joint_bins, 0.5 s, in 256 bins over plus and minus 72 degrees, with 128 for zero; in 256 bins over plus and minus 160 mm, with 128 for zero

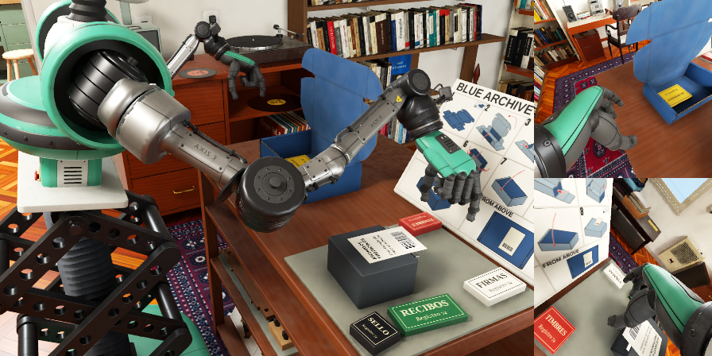R joints 58 42 -28 84 15 -109 78, 593 -433 860, -1 0 -100, 26 -96 0, 51, tips 15 2 125, 15 92 126, 6 44 74, -10 40 66, -21 39 60. L joints 26 28 16 114 60 -96 11, 502 273 891, -8 -47 -88, -99 15 1, 44, tips 15 -6 124, 15 -87 126, 6 -43 74, -10 -40 66, -21 -39 60. Torso joints 182. Base. Camera -4 -962 1298, 37 81 -46, 91 -42 -2

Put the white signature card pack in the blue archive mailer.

149 123 128 79 118 142 126 136 128 128 128 128 128 128 128 128 128 128 128 128 128 128 128 128 128 128 128 128 128 128 115 128 128 128 128 128 128 128 128 128 128 128 128 128 128 128 128 128 128 128
